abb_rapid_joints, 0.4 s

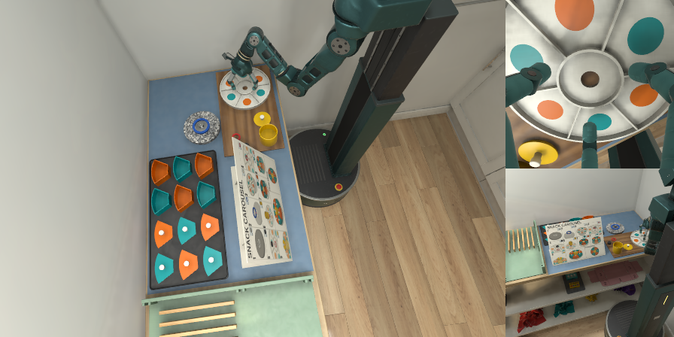R joints 39 17 117 34 -106 141, 418 -195 53, 0 0 -100, -95 -31 0, 91, tips 0 -54 152, 47 27 152, -47 27 152. Torso joints 669. Base. Camera 434 668 1117, 1 -37 -93, -99 14 -6
MoveAbsJ [38.8,17.2,116.8,34.0,-106.2,141.4], vmax, fine, tool0;
g_MoveTo 91.5;
Set_thumb [0.0,-54.2,152.3];
Set_index [46.9,27.1,152.4];
Set_middle [-46.6,26.9,152.3];
Set_torso [668.8];
Set_base [0.0,0.0,0.0];

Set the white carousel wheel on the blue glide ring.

MoveAbsJ [38.8,15.9,115.3,33.5,-103.8,139.8], vmax, fine, tool0;
g_MoveTo 78.0;
Set_thumb [0.0,-45.2,152.3];
Set_index [39.9,23.1,152.4];
Set_middle [-39.6,22.9,152.3];
